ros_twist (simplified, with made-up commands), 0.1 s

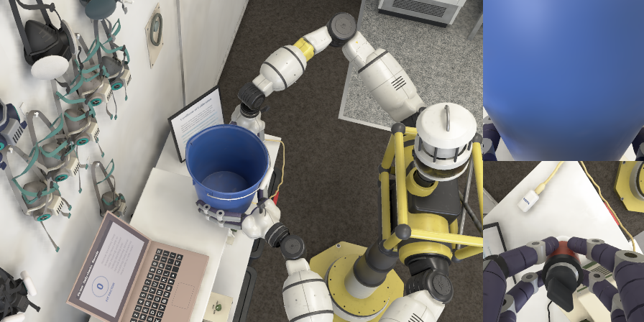R 727 -326 172, 1 1 -100, -71 71 0, 13, tips 30 -19 232, 29 19 232, -29 27 233, -29 -29 234. L 767 106 496, 76 -64 -12, -64 -76 -1, 202, tips 29 126 227, 29 -118 232, -29 -110 237, -29 119 232. Camera 697 971 2128, 2 -52 -85, -99 -12 6

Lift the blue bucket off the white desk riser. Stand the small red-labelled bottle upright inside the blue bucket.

right_twist: {linear: {x: -0.072, y: 0.020, z: 0.184}, angular: {x: 0.00, y: 0.00, z: 0.24}}
right_gripper: {position: 0.000}
right_thumb: {thumb_x: 0.000, thumb_y: 0.000, thumb_z: 0.000}
right_index: {index_x: 0.000, index_y: 0.000, index_z: 0.000}
right_middle: {middle_x: 0.000, middle_y: 0.000, middle_z: 0.000}
right_ring: {ring_x: 0.000, ring_y: 0.000, ring_z: 0.000}
left_twist: {linear: {x: -0.208, y: -0.095, z: 0.000}, angular: {x: -0.02, y: 0.00, z: -0.57}}
left_gripper: {position: 0.202}
left_thumb: {thumb_x: 0.000, thumb_y: 0.000, thumb_z: 0.000}
left_index: {index_x: 0.000, index_y: 0.000, index_z: 0.000}
left_middle: {middle_x: 0.000, middle_y: 0.000, middle_z: 0.000}
left_ring: {ring_x: 0.000, ring_y: 0.000, ring_z: 0.000}
